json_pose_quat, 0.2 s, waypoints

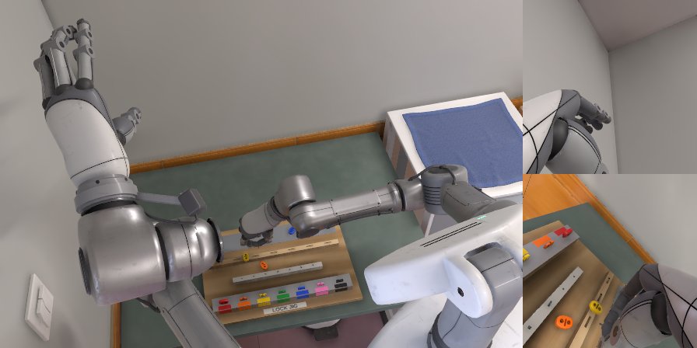R 622 -113 66, 13 -9 -99, 52 85 -1, 0, tips 19 46 123, 19 57 123, 7 48 69, -11 46 61. L 503 146 853, 76 -62 -17, -35 -19 -92, 104, tips 9 10 133, 25 -112 135, 6 -113 135, -11 -113 131. Base. Camera -7 313 1235, 52 -39 -76, -66 -75 -8
{"right": {"position": [0.622, -0.113, 0.066], "rotation": [0.077, 0.270, 0.959, -0.026], "gripper": 0.000, "thumb": [0.019, 0.046, 0.123], "index": [0.019, 0.057, 0.123], "middle": [0.007, 0.048, 0.069], "ring": [-0.011, 0.046, 0.061]}, "left": {"position": [0.503, 0.146, 0.853], "rotation": [0.164, -0.451, 0.617, -0.624], "gripper": 0.104, "thumb": [0.009, 0.010, 0.133], "index": [0.025, -0.112, 0.135], "middle": [0.006, -0.113, 0.135], "ring": [-0.011, -0.113, 0.131]}, "base": [0.000, 0.000, 0.000]}

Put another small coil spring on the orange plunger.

{"right": {"position": [0.598, -0.074, 0.065], "rotation": [0.224, 0.264, 0.936, -0.065], "thumb": [0.020, 0.055, 0.118], "index": [0.021, 0.049, 0.119], "middle": [0.007, 0.048, 0.071], "ring": [-0.011, 0.046, 0.063]}}
